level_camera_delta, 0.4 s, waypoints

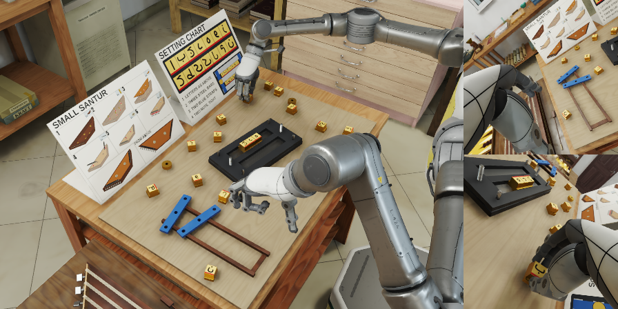R 57 976 1320, 0 100 0, -53 0 -85, 20, tips 16 33 134, 26 69 135, 7 69 135, -11 43 68. L 66 690 547, 0 100 0, 86 0 -50, 104, tips 9 10 133, 26 -112 135, 6 -113 135, -11 -43 72. Base. Camera 1843, 0 70 72, 100 0 0

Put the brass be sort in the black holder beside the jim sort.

R494443460500529500486t502520493i499490497m499490496r500501495 L500500500500500500500t500500500i500500500r500500500 B500500500
